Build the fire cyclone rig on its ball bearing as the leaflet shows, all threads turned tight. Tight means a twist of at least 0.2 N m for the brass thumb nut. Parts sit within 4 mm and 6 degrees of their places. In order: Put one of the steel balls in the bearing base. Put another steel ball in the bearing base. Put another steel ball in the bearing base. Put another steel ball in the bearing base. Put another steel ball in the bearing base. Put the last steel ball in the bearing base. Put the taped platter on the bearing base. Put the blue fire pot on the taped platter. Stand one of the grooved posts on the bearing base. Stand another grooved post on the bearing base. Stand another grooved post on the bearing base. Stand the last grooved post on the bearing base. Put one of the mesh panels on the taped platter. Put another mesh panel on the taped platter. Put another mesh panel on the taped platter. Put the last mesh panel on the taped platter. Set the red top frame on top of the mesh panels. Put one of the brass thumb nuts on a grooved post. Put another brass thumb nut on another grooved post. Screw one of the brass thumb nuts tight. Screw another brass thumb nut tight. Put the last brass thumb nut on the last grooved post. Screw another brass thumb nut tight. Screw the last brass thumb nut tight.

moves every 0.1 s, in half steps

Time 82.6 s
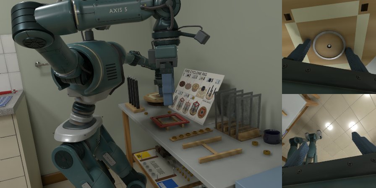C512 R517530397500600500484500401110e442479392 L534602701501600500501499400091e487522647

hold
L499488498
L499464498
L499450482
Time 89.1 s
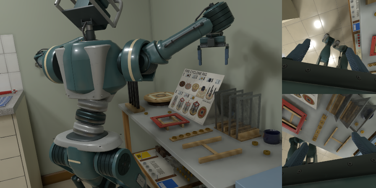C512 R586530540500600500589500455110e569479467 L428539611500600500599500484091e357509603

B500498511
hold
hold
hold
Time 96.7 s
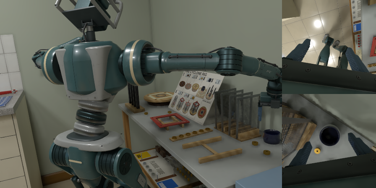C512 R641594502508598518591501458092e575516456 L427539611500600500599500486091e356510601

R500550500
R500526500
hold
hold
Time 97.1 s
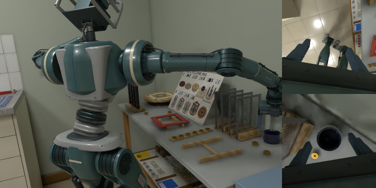C512 R641601502508598518591500458092e576517459 L427539611500600500599500486091e356510601

hold
hold
hold
R499500502
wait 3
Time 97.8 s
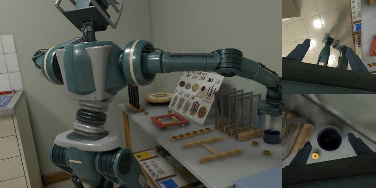C512 R641601502508598518591500458092e576517459 L427539611500600500599500486091e356510601

R499516498501502498500
R499532498
R499540498
R499540498
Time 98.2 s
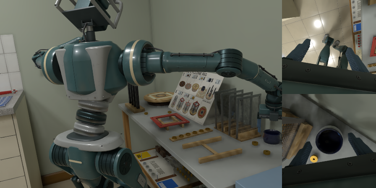C512 R641607502509598519591500458092e577518461 L427539611500600500599500486091e356510601

R499536498
R500530500
R500518500
hold
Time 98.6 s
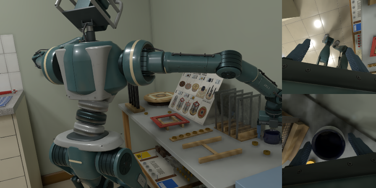C512 R640613502509598519591500458092e578520464 L427539611500600500599500486091e356510601

hold
R502498499502500499460
R502500499502500499460
R500500500500500500460
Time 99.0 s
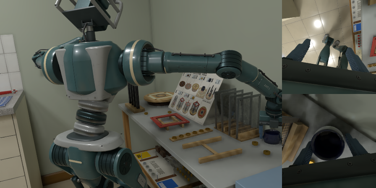C512 R641613502509598520591500458075e578520464 L427539611500600500599500486091e356510601

R498500501500500500460
R500500500500500500490
R500500500500500500490
R500500500500500500490
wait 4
R500476500
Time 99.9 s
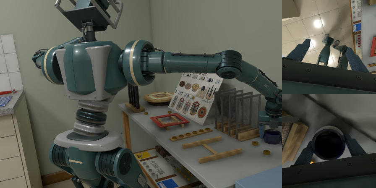C512 R641613502509598520591500458075e578520464 L427539611500600500599500486091e356510601

R495454495
R466450481
R436460466e456488409 Le501500502
R419474456
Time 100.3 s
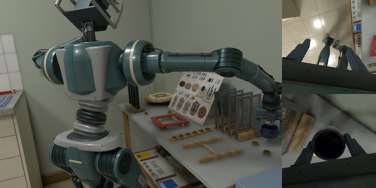C512 R634604498510598519591499458075e572516450 L427539611500600500599500486091e356510601

R410484452
R405488458
R402486469
R401486486e443484445
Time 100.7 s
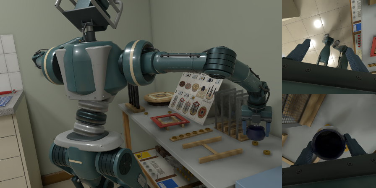C512 R614601489510598520591499458075e558513433 L427539611500600500599500486091e356510601

R399486501e451484458
R402488521e466488474
R403488533499500502500e476486482
R407488540e487492491
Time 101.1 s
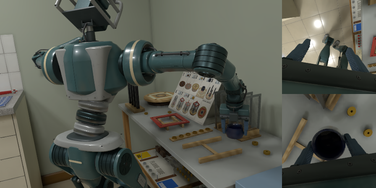C512 R592598492510598519590499457075e550510425 L427539611500600500599500486091e356510601

R414488543e495492495
R431492536e500500500
R451494526
R475496513
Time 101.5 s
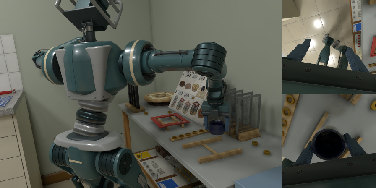C512 R577596500509598519590500457075e549509425 L427539611500600500599500486091e356510601

hold
R500500500
hold
hold
B502502500
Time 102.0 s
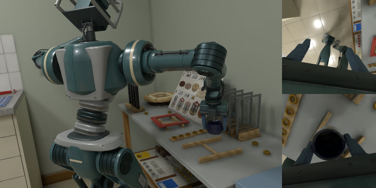C512 R576596500509598519590500457075e550509425 L427539611500600500599500486091e356510601

B505505500
B508509500
B512513500
B515517500
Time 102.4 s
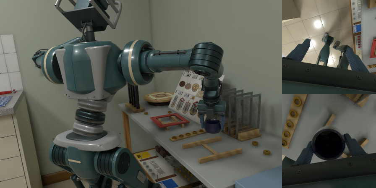C512 R574596505509598519591500457075e548509430 L425538615500600500599500486091e354510605

B518521500
B521524500
B524526500
B527529500
